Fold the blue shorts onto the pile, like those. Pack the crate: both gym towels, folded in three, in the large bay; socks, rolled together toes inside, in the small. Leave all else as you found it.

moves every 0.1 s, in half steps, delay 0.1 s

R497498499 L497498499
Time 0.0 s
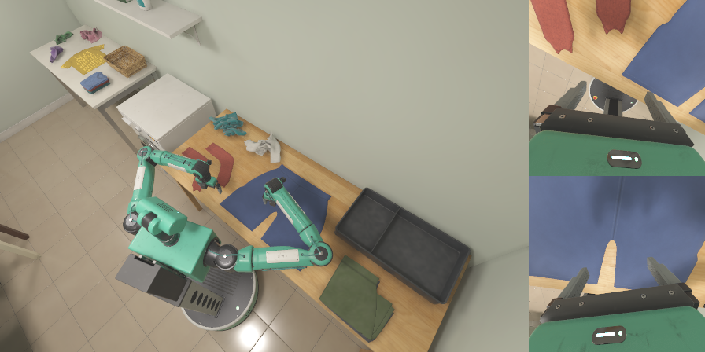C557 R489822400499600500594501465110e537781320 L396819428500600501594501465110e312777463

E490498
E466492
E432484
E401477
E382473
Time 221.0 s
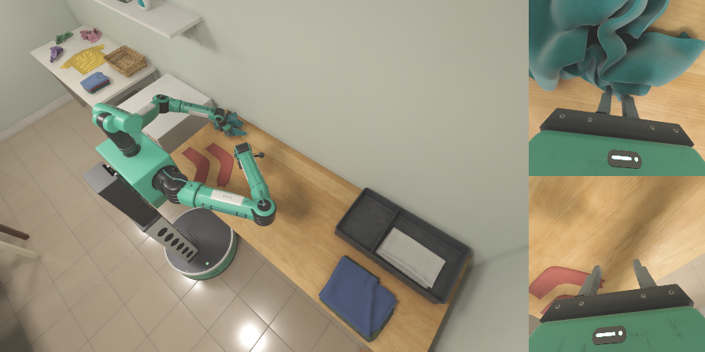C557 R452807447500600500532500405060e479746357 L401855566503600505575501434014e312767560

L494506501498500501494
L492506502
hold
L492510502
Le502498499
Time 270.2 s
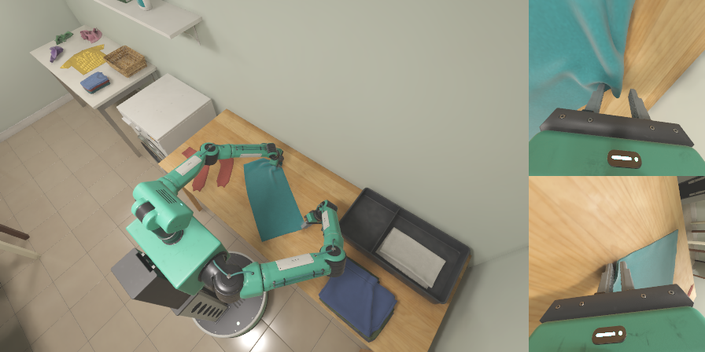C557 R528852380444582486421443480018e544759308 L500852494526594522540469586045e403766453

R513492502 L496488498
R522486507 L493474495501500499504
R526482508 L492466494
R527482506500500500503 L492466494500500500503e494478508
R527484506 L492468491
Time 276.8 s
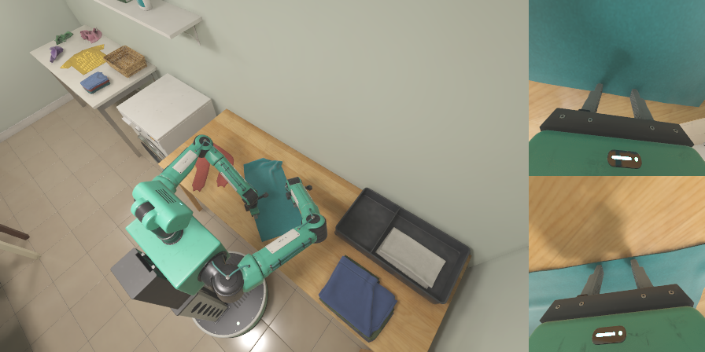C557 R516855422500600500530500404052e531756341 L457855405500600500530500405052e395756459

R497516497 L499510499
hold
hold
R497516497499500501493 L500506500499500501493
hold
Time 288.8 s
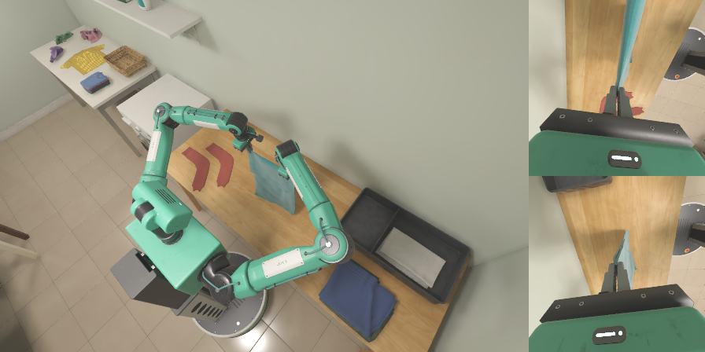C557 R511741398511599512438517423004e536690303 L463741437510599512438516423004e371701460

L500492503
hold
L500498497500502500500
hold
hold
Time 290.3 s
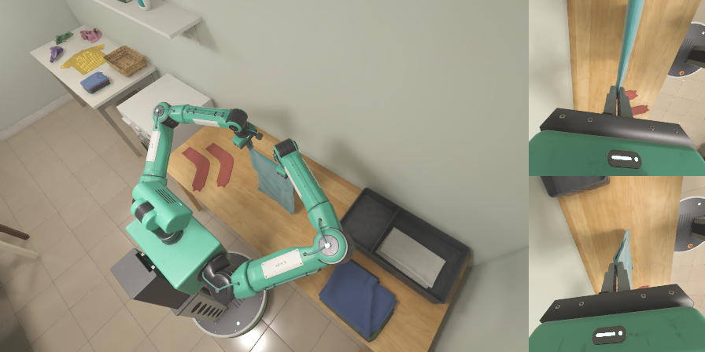C557 R511739398511598513435517426004e535689302 L464738439511598513435517426004e371700460

hold
hold
hold
hold
hold
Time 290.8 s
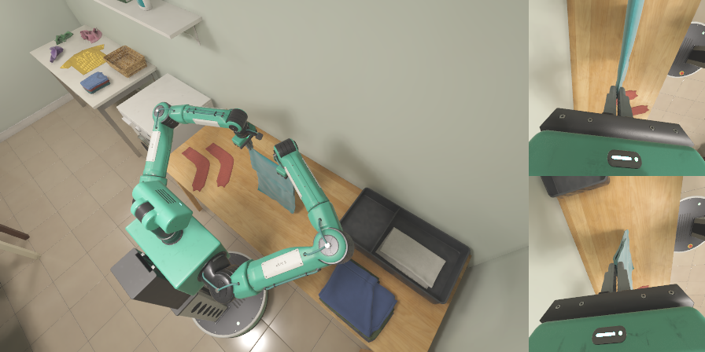C557 R511739398511598513435517426004e535689302 L464738439511598513435517426004e371700460

hold
hold
hold
hold
hold
hold
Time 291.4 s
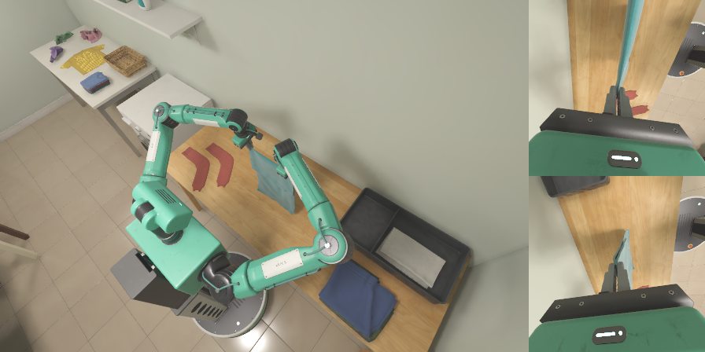C557 R511739398511598513435517426004e535689302 L464738439511598513435517426004e371700460

hold
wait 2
R497482497501502499500 L497482497501500499500
R497466497504502496500 L497466497504500496500
R497460497504500496500 L497460497506500495500
R497462497504500496500e490482498 L497462497504502496500
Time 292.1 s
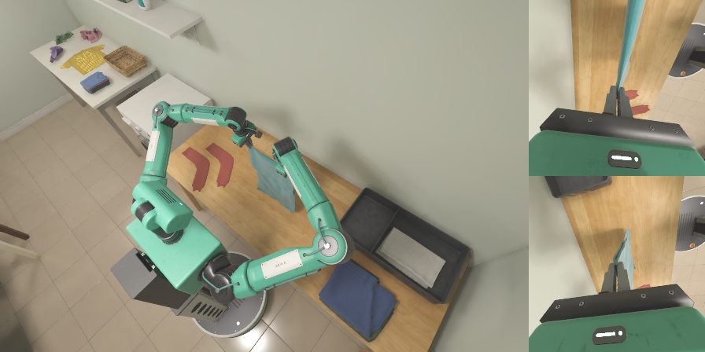C557 R511734397513598515435520426004e534688301 L464734439513598515436520426004e371699460

R499462499506500495500 L499462499504502496500
R500464500 L500464500504500496500
R499478499503502497500 L499478499
L499492499
hold
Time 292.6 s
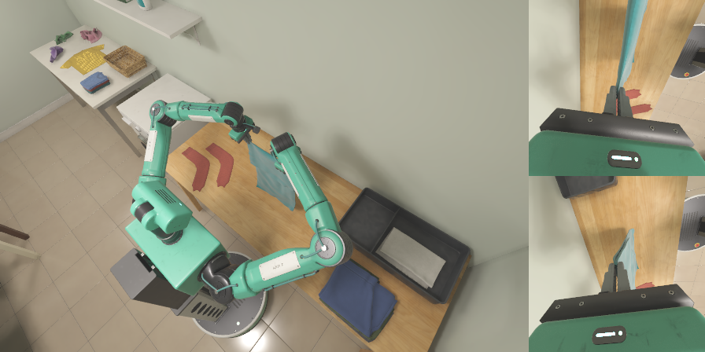C557 R511727397516597518436524427004e532684300 L464726438515597517436523427004e370695458

R499498499 L499498499501500499500
hold
hold
hold
hold
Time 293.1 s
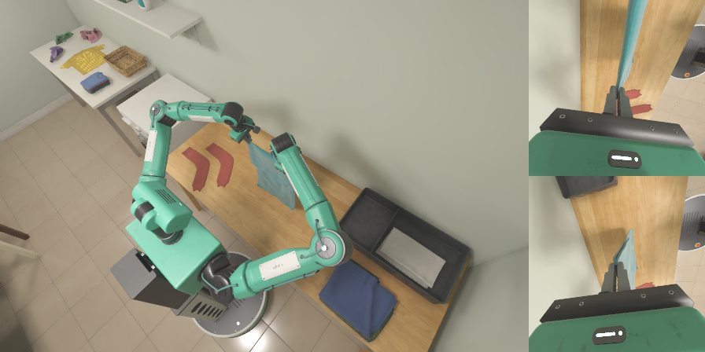C557 R511727397516597518436524427004e532684300 L464726438516597518436524427004e370695458

hold
B503497497
B509492491
B517484483
R509502498 B525476475
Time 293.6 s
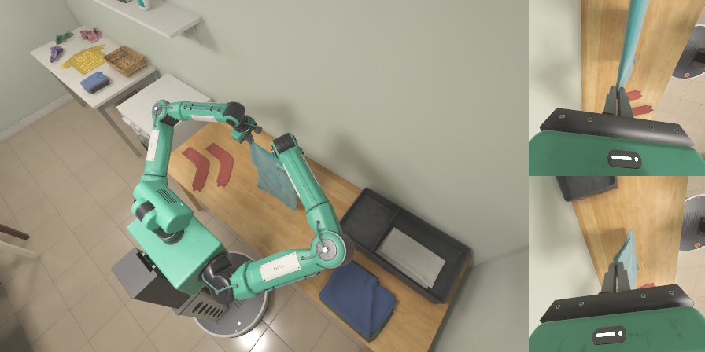C557 R514726396517597518435524428004e534684298 L468726438517597517435524428004e374695459

B532470468
L509500494 B537465463
B542459458
B545456455
B546455453
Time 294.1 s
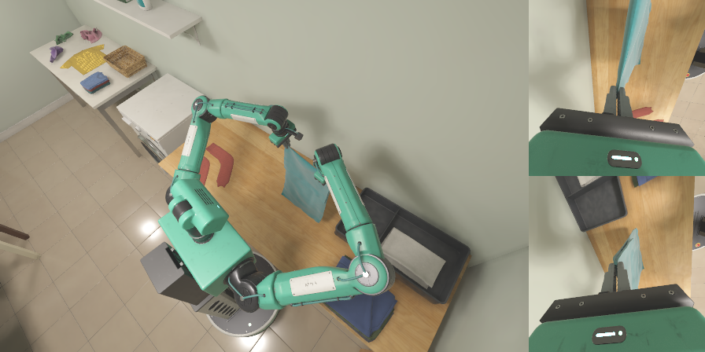C557 R553726379519597515425524438004e557684281 L513726427519597515426524437004e418695461

B547455453
B546456454
B543458456
B540461460
B534467466
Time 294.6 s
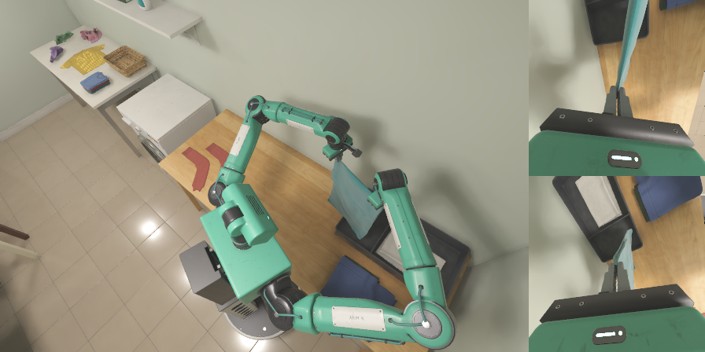C557 R597727351521597512416524452004e583684254 L566727405521597512416524451004e477695455

B528474472
B521481479
B513488487
hold
hold
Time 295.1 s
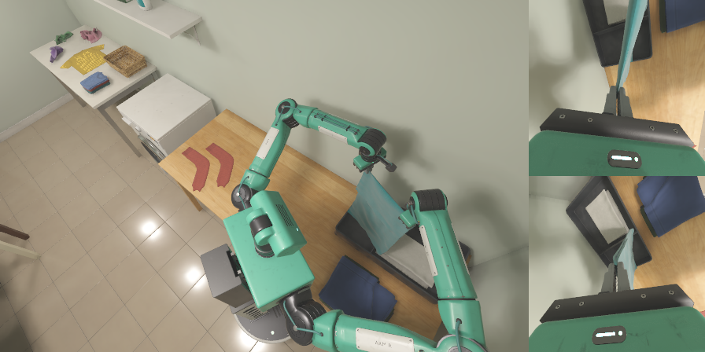C557 R615727334522597510412524459004e595684237 L589726391521597510412524458004e509695447

hold
L498498499500502500500
hold
hold
hold
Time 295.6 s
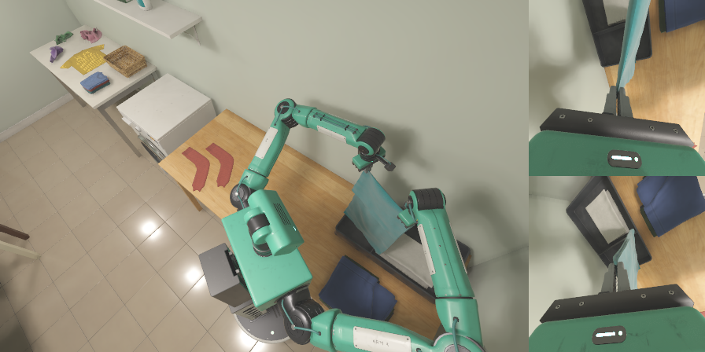C557 R614727335522597510412524459004e595684237 L588726391522597510412524458004e510695447

hold
hold
hold
hold
hold
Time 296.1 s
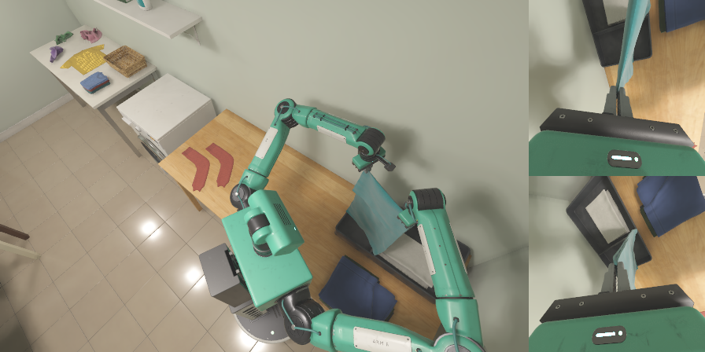C557 R614726335522597510412524459004e595684237 L588726391522597510412524458004e510695447

hold
hold
E489500
E465500
E440500
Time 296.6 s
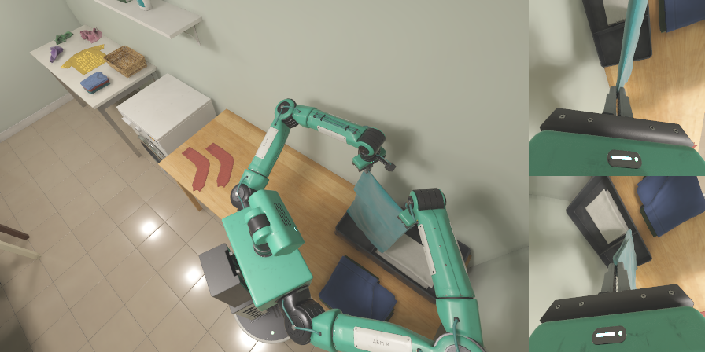C557 R614726335522597510412524459004e595684237 L588726391522597510412524458004e510695447

E431500
E444500
hold
hold
hold
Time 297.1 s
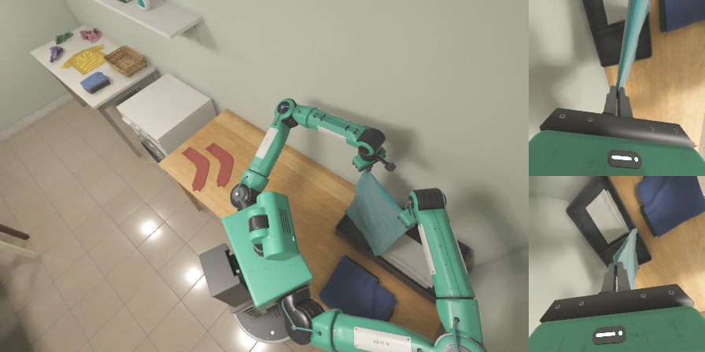C557 R614727335522597510412524459004e595684237 L588726391522597510412524458004e510695447

hold
hold
hold
hold
hold
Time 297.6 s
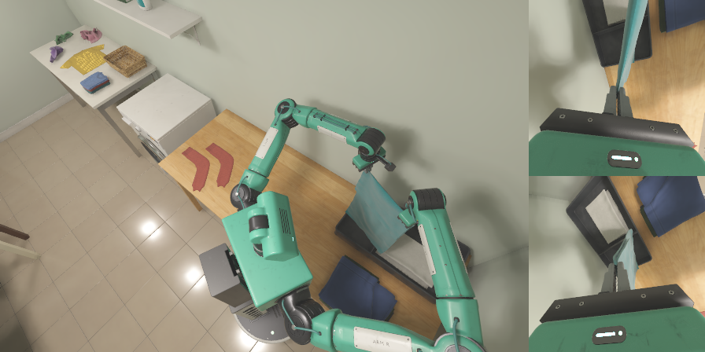C557 R614727335522597510412524459004e595684237 L588726391522597510412524458004e510695447

hold
hold
hold
hold
hold
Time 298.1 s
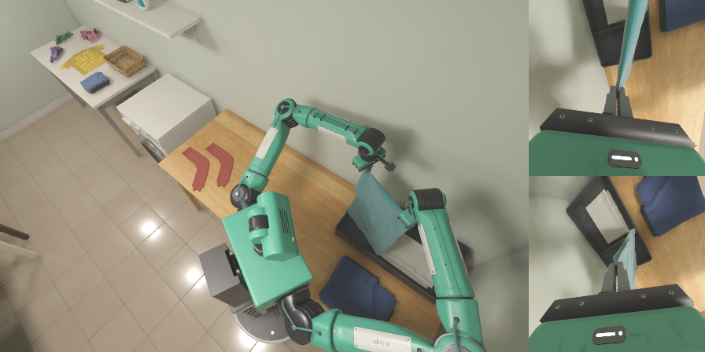C557 R614727335522597510412524459004e595684237 L588726391522597510412524458004e510695447

hold
hold
hold
hold
hold
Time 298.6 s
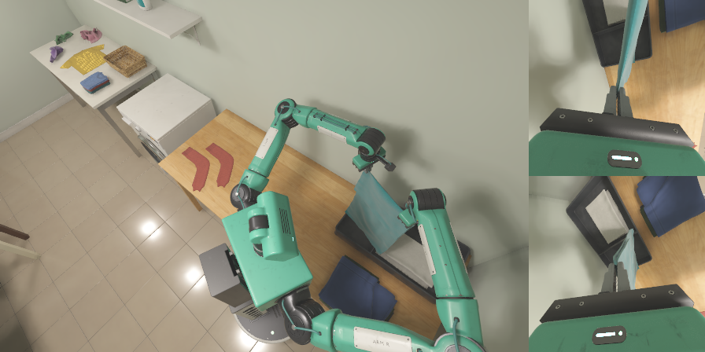C557 R614727335522597510412524459004e595684237 L588726391522597510412524458004e510695447

hold
hold
hold
hold
R518500486502498500500 L510500481502498500500
R537502472502494500500 L524502463502494500500
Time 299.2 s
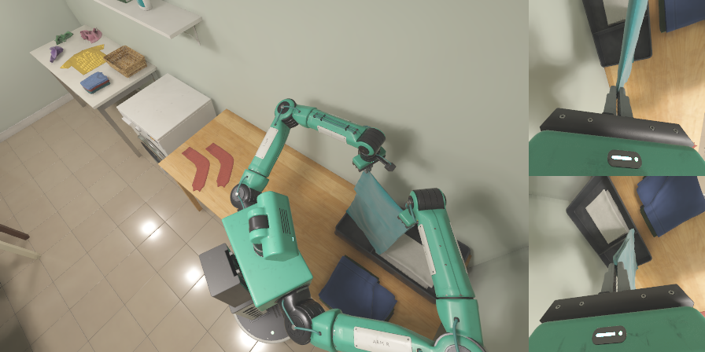C557 R615727335522597510412524458004e595684237 L588726391522597510412524458004e510695447

R549502461504492500500 L532502453504490500500
R549502461504492500500 L531502455504490500500
R544502465502492500500 L527500457504492498500
R542500469502490498500 L525500461502492498500e537488458
R542500471502490498500 L527500461502492498500e537488456
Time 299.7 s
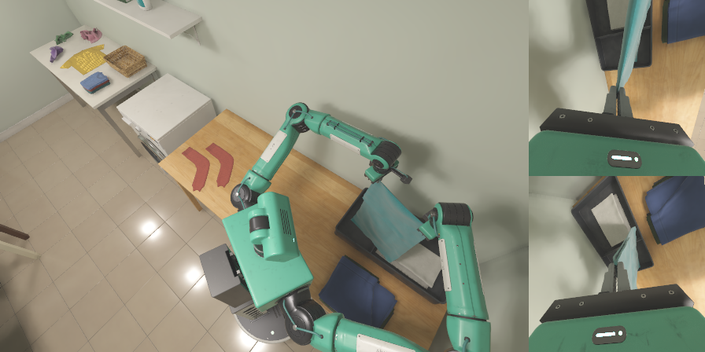C557 R628728326520597515416525452004e597691229 L597727379520597515416525452004e520692437

R544500469502492498500 L527502459502492498500e540492454
R544502469502492500500 L529502459504492498500e538494454
R544502467502490500500 L529502459504492500500e536496452
R544500469502490498500 L527502459502490500500
R542500469502492498500 L525500461502490498500
